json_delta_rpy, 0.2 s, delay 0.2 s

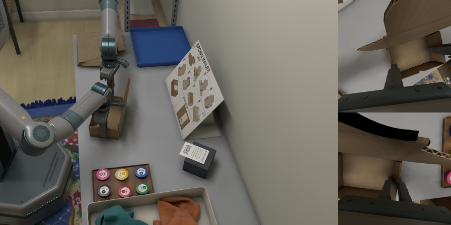R 558 -98 813, 0 0 -100, 1 -100 0, 21. L 553 101 872, 3 -10 -99, -16 -98 9, 0. Base. Camera 837 -1083 2092, 0 67 -74, 99 9 9

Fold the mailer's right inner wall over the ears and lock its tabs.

{"right": {"position": {"x": 0.1, "y": 0.3, "z": 0.4}, "rotation": {"roll": 0.2, "pitch": 0.1, "yaw": 0.0}, "grip": 0.07}, "left": {"position": {"x": -10.6, "y": -27.8, "z": 4.0}, "rotation": {"roll": -5.5, "pitch": -8.6, "yaw": -7.5}}}
